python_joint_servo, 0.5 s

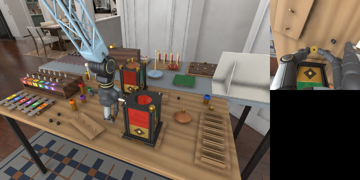R joints 3 32 -7 123 7 22 -17, 602 -91 49, 5 -2 -100, 100 2 5, 19, tips 0 -26 176, 30 105 172, 0 16 177, -30 127 155. Torso joints 481. Base. Camera 99 -362 541, 81 25 -53, 27 -96 -4
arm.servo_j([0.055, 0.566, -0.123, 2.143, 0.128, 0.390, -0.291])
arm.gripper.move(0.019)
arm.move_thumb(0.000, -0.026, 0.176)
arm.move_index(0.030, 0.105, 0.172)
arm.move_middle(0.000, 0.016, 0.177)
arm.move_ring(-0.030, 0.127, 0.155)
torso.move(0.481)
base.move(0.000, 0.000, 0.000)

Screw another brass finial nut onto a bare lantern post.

arm.servo_j([-0.296, 0.619, -0.337, 2.085, -0.133, 0.499, 0.374])
arm.gripper.move(0.004)
arm.move_thumb(0.000, -0.019, 0.174)
arm.move_index(0.030, 0.108, 0.170)
arm.move_middle(0.000, 0.007, 0.173)
arm.move_ring(-0.030, 0.127, 0.154)
